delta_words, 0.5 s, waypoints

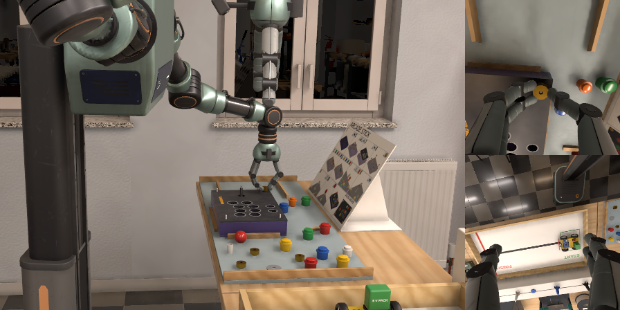R 53 115 906, 0 100 0, 2 0 100, 126, tips 0 -75 146, 12 74 147, -12 74 147. L 121 570 1960, 0 100 0, 99 0 14, 14, tips 0 15 144, 12 -17 146, -12 -15 145. Base. Camera 649, 1 23 97, 100 -2 0

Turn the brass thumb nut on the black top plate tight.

R right 0 tipaway 0 L left 1 up 1 near 1 cw 63 close 14t500471483i500527488m500523490 B500500500
